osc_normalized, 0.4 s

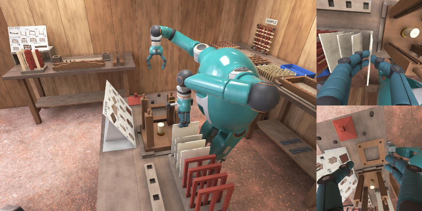R 357 -280 292, 0 1 -100, -99 15 0, 73, tips 0 -46 146, 12 45 146, -12 45 146. L 344 275 209, 0 0 -100, 1 -100 0, 0, tips 0 9 144, 12 -5 146, -12 -6 146. Base. Camera 599 964 766, -17 -83 -53, -98 20 -1

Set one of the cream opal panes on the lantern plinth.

[0.000, 0.000, 0.000, 0.000, 0.000, 0.000, -0.17, 0.000, 0.000, 0.000, 0.000, 0.000, 0.000, 0.000, 0.000, 0.000, 0.074, -0.045, 0.544, -0.050, 0.023, 0.002, 1.00, 0.000, 0.000, 0.000, 0.000, 0.000, 0.000, 0.000, 0.000, 0.000, 0.000, 0.000, 0.000]
